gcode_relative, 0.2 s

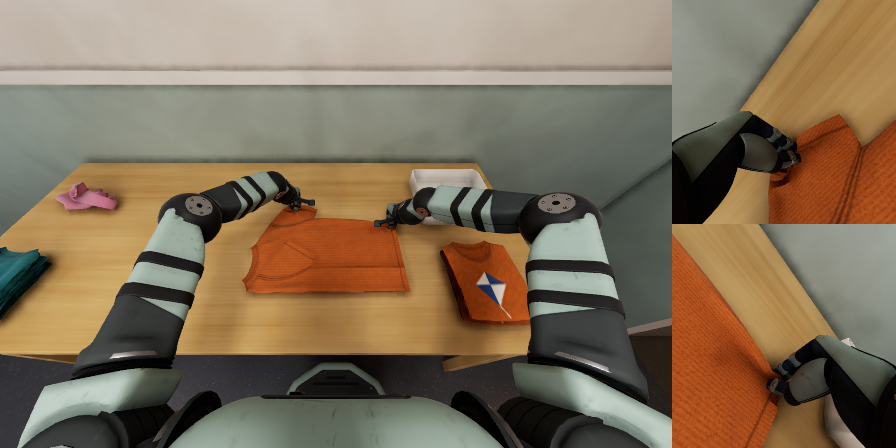R 614 -187 12, 1 0 -100, 100 1 1, 0, tips 12 27 103, 15 40 105, 4 37 105, -11 39 103. L 691 144 14, 0 0 -100, -100 0 0, 0, tips 12 -31 105, 19 -41 105, 3 -40 105, -11 -38 102. Base. Head 0 52. Camera 127 0 634, 61 0 -79, 0 -100 0

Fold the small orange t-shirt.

T1 G91 G1 X0.2 Y0.3 Z2.9
T2 G91 G1 X-0.4 Y-0.1 Z6.3
